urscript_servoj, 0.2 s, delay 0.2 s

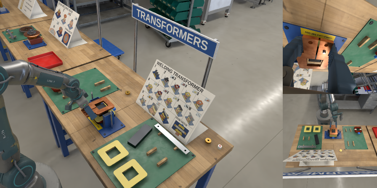R joints -26 1 130 4 26 20, 433 204 92, 33 19 -92, -9 98 17, 68. Torso joints 35. Base. Camera 124 -666 929, 48 61 -63, 81 -59 4
servoj([-0.4540, 0.0162, 2.2746, 0.0665, 0.4552, 0.3409])
rq_move(63)
set_torso([0.035])
set_base([0.000, 0.000, 0.0000])

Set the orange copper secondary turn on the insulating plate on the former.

servoj([-0.4590, 0.0129, 2.2892, 0.0454, 0.4315, 0.3600])
rq_move(90)
set_base([0.000, 0.000, -0.0001])
